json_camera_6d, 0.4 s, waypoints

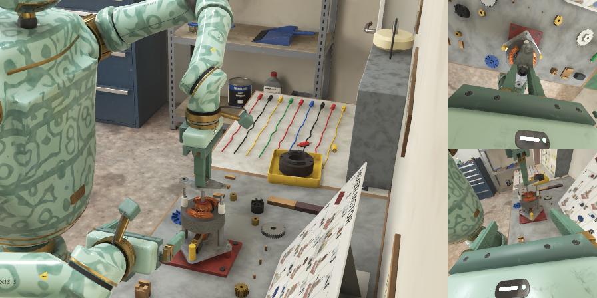R -133 145 1040, 26 -16 95, 96 15 -23, 110. L -43 57 1238, -2 89 46, -30 43 -85, 23. Base. Camera 823, 2 -89 -46
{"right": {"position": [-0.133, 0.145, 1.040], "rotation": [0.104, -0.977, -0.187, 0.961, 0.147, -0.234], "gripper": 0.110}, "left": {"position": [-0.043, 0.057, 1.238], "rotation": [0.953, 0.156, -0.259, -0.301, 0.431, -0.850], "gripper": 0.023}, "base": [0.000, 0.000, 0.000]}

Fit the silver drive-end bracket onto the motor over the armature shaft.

{"right": {"position": [-0.133, 0.145, 1.040], "rotation": [0.104, -0.977, -0.187, 0.961, 0.147, -0.234], "gripper": 0.110}, "left": {"position": [-0.044, 0.066, 1.242], "rotation": [0.953, 0.156, -0.259, -0.301, 0.431, -0.851], "gripper": 0.007}, "base": [0.000, 0.000, 0.000]}
